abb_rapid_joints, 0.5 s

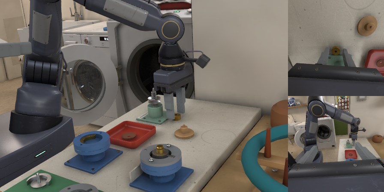R joints 13 15 5 95 55 96 68, 399 -115 274, -18 97 -15, 98 17 -3, 110. L joints -38 50 -72 91 32 63 143, 497 284 22, 1 0 -100, -4 -100 0, 38. Torso joints 435. Camera 975 -435 368, -60 74 -32, 79 60 -8
T_ROB_R: MoveAbsJ [13.2,15.3,5.1,95.4,55.3,96.0,68.2], vmax, fine, tool0;
T_ROB_R: g_MoveTo 110.0;
T_ROB_L: MoveAbsJ [-38.3,49.9,-72.1,90.9,32.0,62.9,143.1], vmax, fine, tool0;
T_ROB_L: g_MoveTo 38.4;
Set_torso [434.9];

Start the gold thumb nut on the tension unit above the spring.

T_ROB_L: MoveAbsJ [-37.9,50.3,-71.7,91.3,32.3,62.1,142.8], vmax, fine, tool0;
T_ROB_L: g_MoveTo 0.4;
